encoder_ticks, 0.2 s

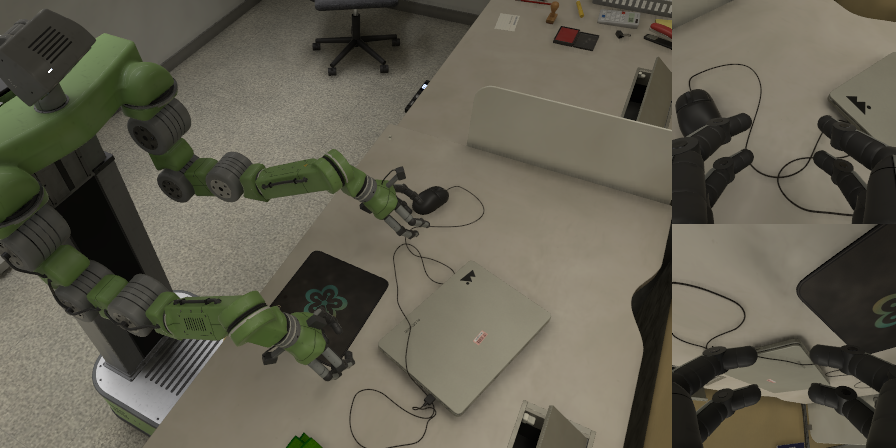R joints -3 30 64 28 64 -114 -89, 711 -58 95, 41 46 -79, -75 67 0, 40, tips 19 -28 131, 18 28 130, -18 28 131, -18 -28 131. L joints 3 7 91 21 4 -90 146, 705 329 101, 63 41 -66, 57 -82 3, 58, tips 18 37 147, 18 -37 147, -18 -37 146, -18 37 147. Torso joints 523. Camera 1016 -528 1075, -36 57 -74, 87 48 -5
2019,2392,2775,2369,2777,746,1031,40,19,-28,131,18,28,130,-18,28,131,-18,-28,131,2087,2125,3085,2291,2095,1020,3707,58,18,37,147,18,-37,147,-18,-37,146,-18,37,147,523

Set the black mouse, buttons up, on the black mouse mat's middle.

2019,2393,2775,2368,2777,745,1031,40,19,-28,131,18,28,130,-18,28,131,-18,-28,130,2114,2194,3038,2252,2054,984,3796,68,18,44,147,18,-44,147,-18,-44,146,-18,44,147,523
